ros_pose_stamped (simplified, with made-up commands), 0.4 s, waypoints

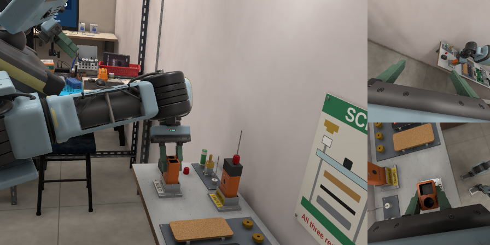R 539 -106 71, -12 -49 -87, -97 25 -1, 34. L 374 358 315, 66 -38 -65, -18 -92 35, 110. Base. Camera 37 -884 552, 52 78 -34, 85 -52 12
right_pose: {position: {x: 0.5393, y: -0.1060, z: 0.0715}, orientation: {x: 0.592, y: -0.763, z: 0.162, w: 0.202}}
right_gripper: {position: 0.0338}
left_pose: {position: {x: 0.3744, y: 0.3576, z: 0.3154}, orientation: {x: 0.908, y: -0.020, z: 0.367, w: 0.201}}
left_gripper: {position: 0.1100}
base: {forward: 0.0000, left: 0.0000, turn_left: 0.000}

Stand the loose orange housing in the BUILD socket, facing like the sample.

right_pose: {position: {x: 0.5381, y: -0.1063, z: 0.0697}, orientation: {x: 0.591, y: -0.763, z: 0.163, w: 0.204}}
right_gripper: {position: 0.0618}
left_pose: {position: {x: 0.3742, y: 0.3573, z: 0.3150}, orientation: {x: 0.908, y: -0.020, z: 0.367, w: 0.201}}
base: {forward: -0.0003, left: 0.0007, turn_left: 0.000}
